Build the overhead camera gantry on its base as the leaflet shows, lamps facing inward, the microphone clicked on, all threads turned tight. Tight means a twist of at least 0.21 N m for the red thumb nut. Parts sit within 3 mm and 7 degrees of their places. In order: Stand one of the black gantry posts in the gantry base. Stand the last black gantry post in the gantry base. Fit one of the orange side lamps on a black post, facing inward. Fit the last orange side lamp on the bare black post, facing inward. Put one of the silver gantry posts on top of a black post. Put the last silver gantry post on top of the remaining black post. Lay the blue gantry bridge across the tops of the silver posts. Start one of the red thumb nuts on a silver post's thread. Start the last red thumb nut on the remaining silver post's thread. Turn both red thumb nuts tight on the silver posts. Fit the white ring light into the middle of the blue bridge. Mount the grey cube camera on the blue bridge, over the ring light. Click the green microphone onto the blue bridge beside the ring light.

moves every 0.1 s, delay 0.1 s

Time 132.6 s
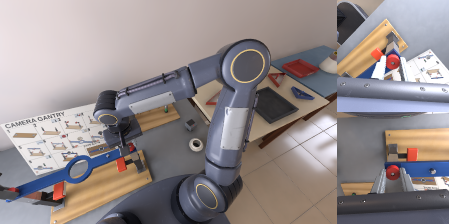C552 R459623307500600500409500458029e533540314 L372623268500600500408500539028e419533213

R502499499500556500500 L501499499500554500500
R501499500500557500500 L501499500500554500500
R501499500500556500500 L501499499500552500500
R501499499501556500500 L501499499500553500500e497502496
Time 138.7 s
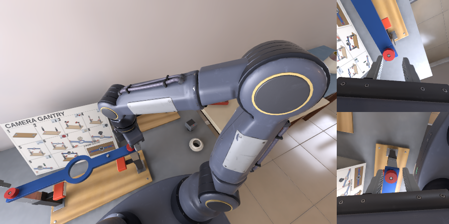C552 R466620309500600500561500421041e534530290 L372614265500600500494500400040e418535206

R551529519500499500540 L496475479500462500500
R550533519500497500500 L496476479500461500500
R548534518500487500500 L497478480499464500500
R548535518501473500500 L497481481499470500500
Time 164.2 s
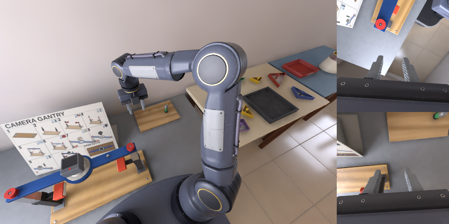C552 R462624355500600500592500539050e523540313 L368598249500600500571500429040e425538195

R530526543501518500500
R530527542501524500500
R530529542500527500500
R529531542500528500500
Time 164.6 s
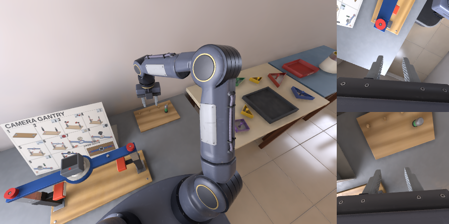C552 R475636374500600499599500511050e524545321 L368598249500600500571500429040e425538195

R528532540501528500500
R528534539501528500500
R526536537501526500500
R522535531501521500500
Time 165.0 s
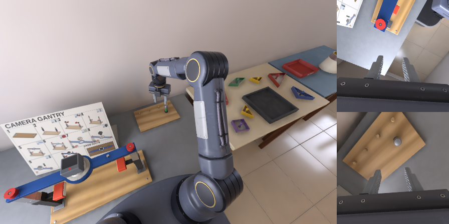C552 R486651391500600499595500470050e522554331 L368598249500600500571500429040e425538195

R517531524501514500500
R511523515500507500500
R506515507500503500500
R502508502
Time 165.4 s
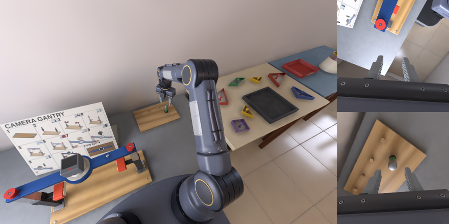C552 R493664400500600499588499453050e521564339 L368598249500600500571500429040e425538195

R501503499
R501500499
hold
hold
R500504499501500501491
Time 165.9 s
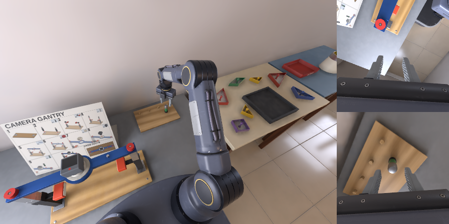C552 R493665401500600499588499452050e520565340 L368598249500600500571500429040e425538195

R499510499
R499519500
R500526500
R501530500
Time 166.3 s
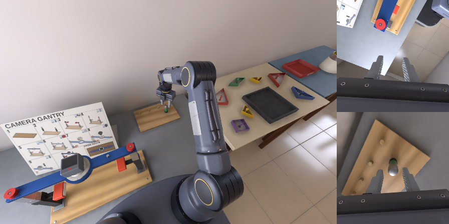C552 R493670401500600500588500452041e520567342 L368598249500600500571500429040e425538195

R501529499
R500521499
R500514499
hold
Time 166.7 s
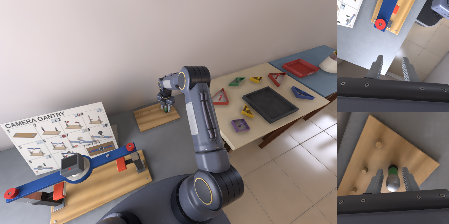C552 R493682401500600500588500452041e518574345 L368598249500600500571500429040e425538195

R501501500
hold
R501499499500500500460
hold
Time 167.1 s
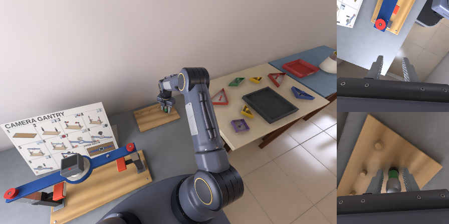C552 R493684401500600500588500452041e518575346 L368598249500600500571500429040e425538195

hold
hold
hold
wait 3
R500493499
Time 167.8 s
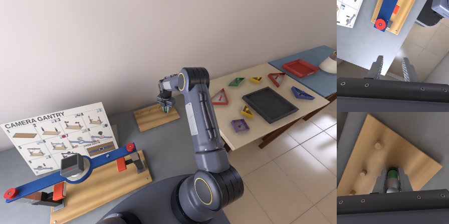C552 R493683401500600500588500452023e518575346 L368598249500600500571500429040e425538195

R499485497500499500500
R496474490500497500500
R492466481500494500500
R487460472500488500500
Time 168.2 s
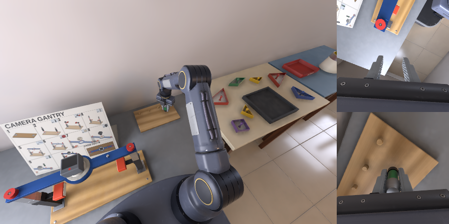C552 R492677399500600500589500454023e519570343 L368598249500600500571500429040e425538195

R483457464500482500500
R481458460500478500500
R480461459500477499500e509472474
R479462457500476499500e509475475
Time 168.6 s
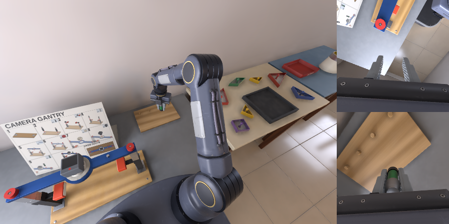C552 R485660385499600501597501477023e521555332 L368598249500600500571500429040e425538195

R479464456499476500500
R479466455499476500500
R478467454500476500500
R478469454500476500500
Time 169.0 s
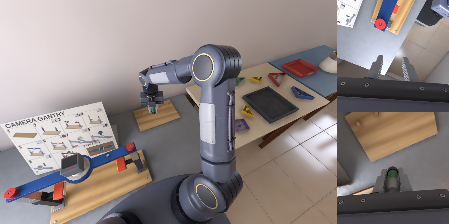C552 R475644366500600501599500514023e525544321 L368598249500600500571500429040e425538195

R477470453499476500500
R477472452499479500500
R477473451500483500500
R476474451500489500500
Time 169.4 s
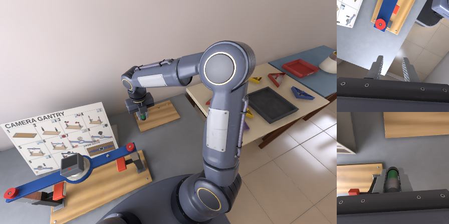C552 R465631346500600500589500546023e527538312 L368598249500600500571500429040e425538195

R476476450499495500500
R476479449
R475481449500500500500
R476485450
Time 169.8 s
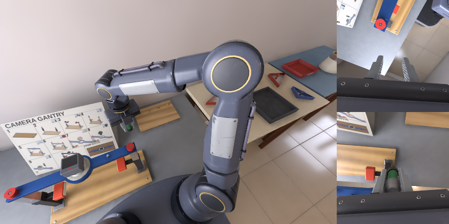C552 R454621324500600500583500555023e525535304 L368598249500600500571500429040e425538195

R477488452
R480493459
R484498466
R490502478
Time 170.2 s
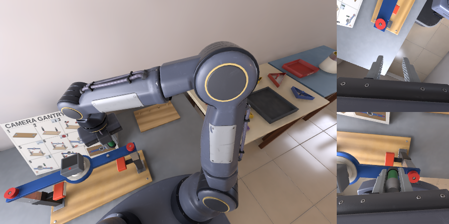C552 R443616304500600501583499555023e518534299 L368598249500600500571500429040e425538195

R495504487
R499503495
hold
hold
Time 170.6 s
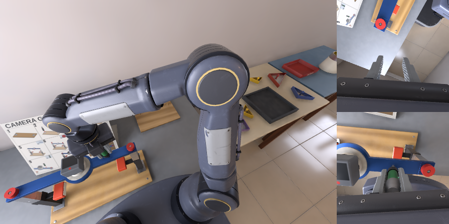C552 R440617298500600501583500555023e515534298 L368598249500600500571500429040e426538195

hold
hold
hold
R502499500
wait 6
R501501500
R501503501
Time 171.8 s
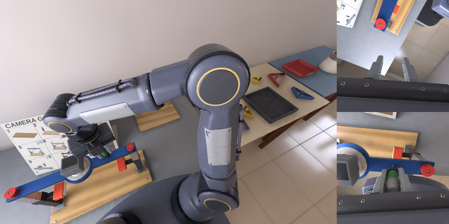C552 R440617298500600501583500555023e515534298 L368598249500600500571500429040e425538195

R501504501
R501504501499500500500
R501504501
R501504500
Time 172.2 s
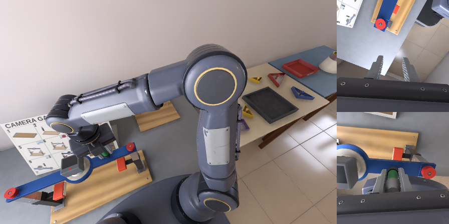C552 R440619298500600500583500555023e514534298 L368598249500600500571500429040e425538195

R501504500
R502505500
R502505500
R501505500
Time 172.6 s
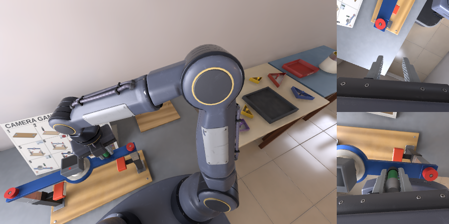C552 R440621298500600500583500555023e513535299 L368598249500600500571500429040e425538195

R501503500
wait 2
R501502500
R501504500
R501506500
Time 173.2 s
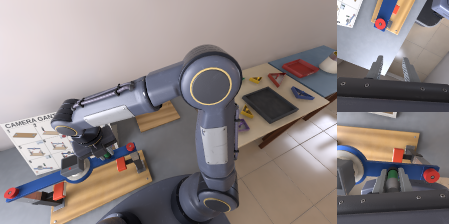C552 R440623298500600500583500555023e513535299 L368598249500600500571500429040e425538195

R501508500
R501509500
R501511500
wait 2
R501508500
R501505500
R501501500
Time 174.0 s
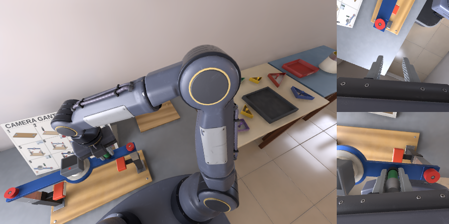C552 R440623298500600500583500555023e512535299 L368598249500600500571500429040e425538196

R501498500
hold
hold
R501498500500500501513
hold
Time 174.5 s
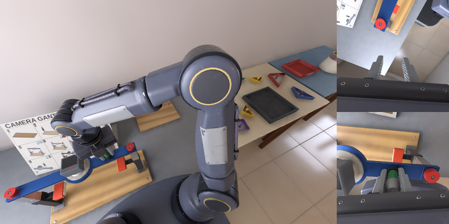C552 R440623298500600500583500555023e513535299 L368598249500600500571500429040e425538195

hold
hold
R502499499
hold
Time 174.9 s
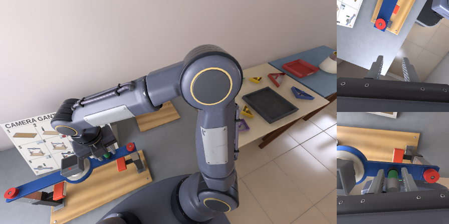C552 R440622298499600500583501555036e513535299 L368598249500600500571500429040e425538195

R502499500
R501493500
R501486500
R501476499
R503468499
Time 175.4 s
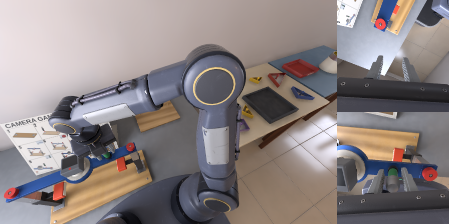C552 R440619298499600500583501555036e514535298 L368598249500600500571500429040e426538195

R505463500
R511464502500500500534
R528469506
R546477509
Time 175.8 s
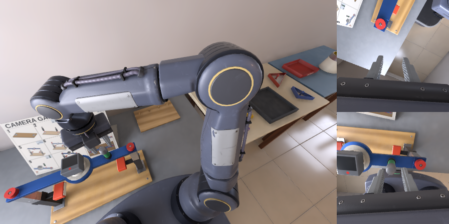C552 R442604299499600500583501555036e520533296 L368598249500600500571500429040e426538195

R555483510
R554487511
R547492510
R539496507
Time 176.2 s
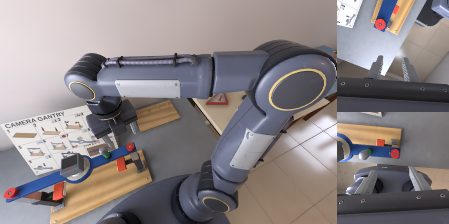C552 R463596303499600500583501555070e540531292 L368598249500600500571500429040e425538195

R525501505
R514503503
R506503501
hold
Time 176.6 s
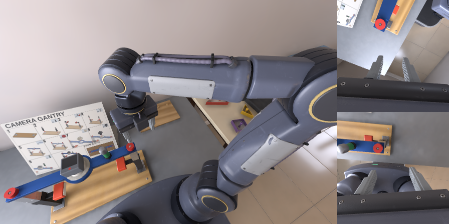C552 R474596305499600500583501555070e551532288 L368598249500600500571500429040e425538195

R501500500
hold
hold
hold
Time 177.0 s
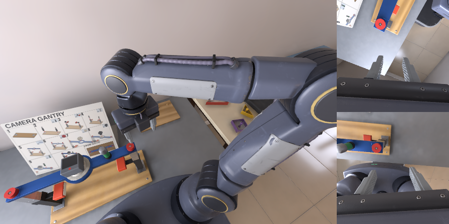C552 R475596306499600500583501555070e551532288 L368598249500600500571500429040e425538195

hold
hold
hold
hold
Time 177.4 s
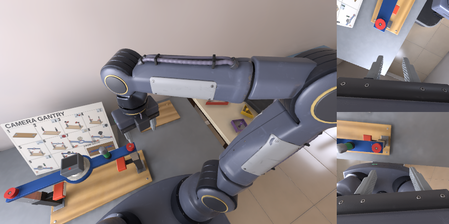C552 R475596306499600500583501555070e551532288 L368598249500600500571500429040e425538195

done
